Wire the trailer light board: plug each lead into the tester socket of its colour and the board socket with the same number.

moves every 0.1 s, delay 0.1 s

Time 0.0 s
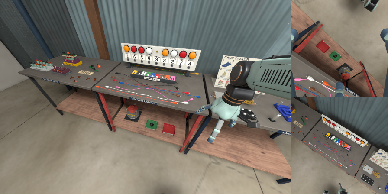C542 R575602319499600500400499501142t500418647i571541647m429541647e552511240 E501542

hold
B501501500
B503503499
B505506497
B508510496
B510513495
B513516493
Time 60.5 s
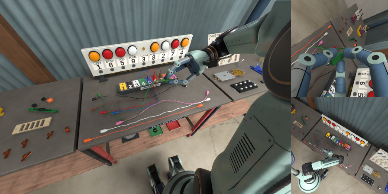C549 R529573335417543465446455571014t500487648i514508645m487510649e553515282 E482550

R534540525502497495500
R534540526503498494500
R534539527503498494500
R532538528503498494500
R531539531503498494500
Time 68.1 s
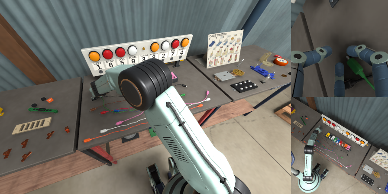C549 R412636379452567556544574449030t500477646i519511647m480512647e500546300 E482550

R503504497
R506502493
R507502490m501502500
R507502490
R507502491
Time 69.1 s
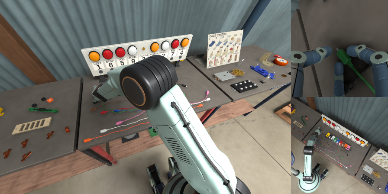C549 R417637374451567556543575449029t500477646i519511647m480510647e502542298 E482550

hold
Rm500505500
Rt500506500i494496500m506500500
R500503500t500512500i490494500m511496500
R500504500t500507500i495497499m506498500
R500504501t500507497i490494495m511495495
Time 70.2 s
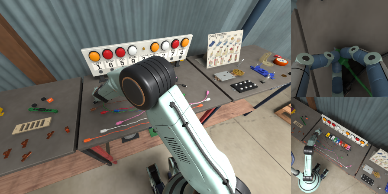C549 R417639374451567556543575449005t500492642i511503645m488501644e502543299 E482550

Ri471488479m529491480
hold
hold
hold
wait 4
R501493500501498499500i470489479m530492479
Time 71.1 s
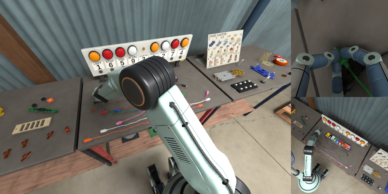C549 R417639373451567556543575449005t500492643i511503645m488501644e502543299 E482550

R504482499502494499500
R509470500503490499500
R515465501504485497500t500513491i470488477
R522468505504480493500
R528475509504478489500
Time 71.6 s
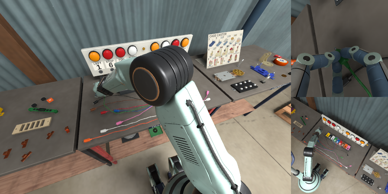C549 R424624374442567546560573468005t500493642i512504645m488502644e511534297 E482550

R532484511504477485500t500513492
R533491512504478483500
R532495513504479482500
R531496513504480481500i469489477m530492478
R530497513503481479500
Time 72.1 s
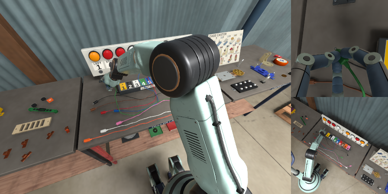C549 R440620380450580532585553500005t500493642i511504645m488502644e519531299 E482550

R528497512503483478500
R527498512503484477500m531492478
R527498511503485476500
R526498511503487476500
R525497510502488475500
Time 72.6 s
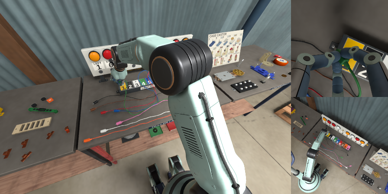C549 R456619386479594526595513529005t500493642i511504645m488502644e518535303 E482550

R525498510502489473500t500512492
R525499511502491473500
R528500512503492473500
R530501514503494473500i468489476
R530503515502496474500
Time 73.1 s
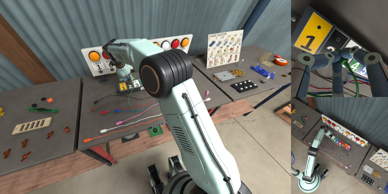C549 R474618394526592530581462545005t500493642i511504645m488502644e511544307 E482550

R531505517502497476500t500512493
R530506517501498481500t500515490i471486478m529489479
R527505516501498486500
R521504513501499490500
R516504510501499493500m529489479
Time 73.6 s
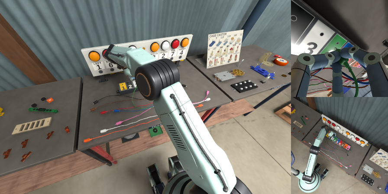C549 R488620402548581533567441546005t500493642i512503645m488501644e509552313 E482550

R509503506
hold
hold
hold
hold
R499503500500500499500
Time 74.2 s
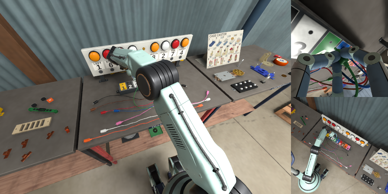C549 R491621404550579534565439546005t500493642i512503645m488501644e509553314 E482550

R499507500500500497500
R498509500500500497500
R498508500500500497500
R499507500
R500507500
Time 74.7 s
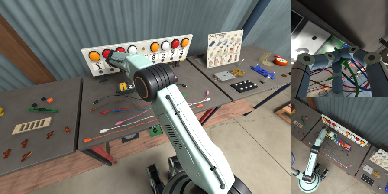C549 R490625403554577534562436546005t500493642i512503645m488501644e507557315 E482550

R500506500
R500507500
R501509500499500500500
R501509500
R501511501
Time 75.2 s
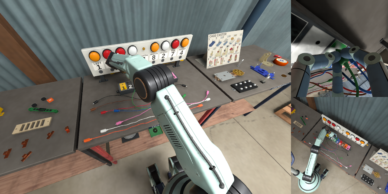C549 R490626404554577534562436546004t500494642i511504645m488502644e506558315 E482550

R502512501
R502511501
hold
R501509501
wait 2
R501506501
R502503501
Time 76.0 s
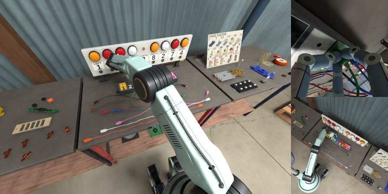C549 R489627404554577534562436546004t500495642i511505645m488502644e506558316 E482550

R501501501
R501499500
R501499500
hold
hold
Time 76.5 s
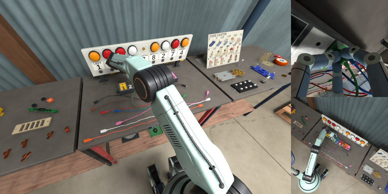C549 R490627403554577534562437547004t500494642i511504645m488501644e506558315 E482550

R501500500t500512492i474488481m526489482
Rt500501498i486495491m513496492
Rt500489503i502504500m498505500
R500500500t500485504i508508502m492509502
R499498499t500484504i509509502m491510502
R498496498t500491502m492510502
R495492496499500502500t500493502i503502500m495507501
